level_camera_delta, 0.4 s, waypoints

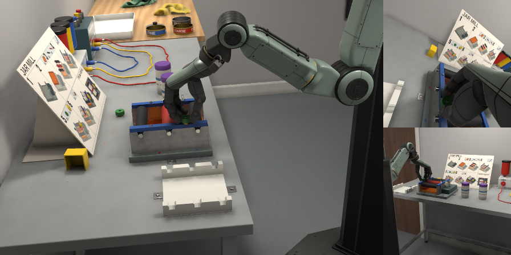R -44 531 1119, 0 100 0, -94 0 35, 19, tips 18 38 148, 28 76 149, 6 77 149, -16 74 145. Base. Camera 646, -2 45 89, 100 5 0

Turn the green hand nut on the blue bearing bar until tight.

R498499502500551500485t509536484i498480493m500488495r500500500 B500500500
